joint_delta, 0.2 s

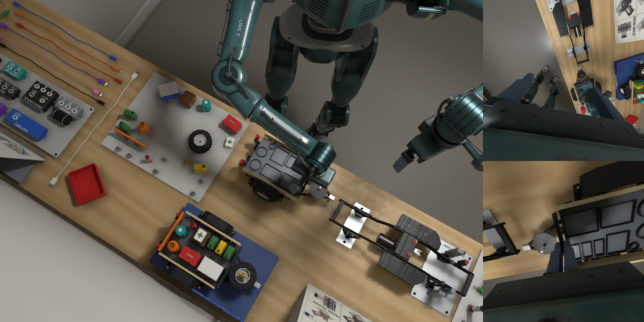R joints 76 11 -93 71 79 -81 86, 504 -18 943, -1 -1 -100, -40 -92 1, 5. L joints 122 31 -105 75 -65 99 -103, 516 187 1269, 0 0 -100, 57 -82 0, 110. Torso joints 504. Base. Camera 880 -163 2172, -32 -4 -95, -13 99 0

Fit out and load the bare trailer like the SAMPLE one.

R492498497495494508499495
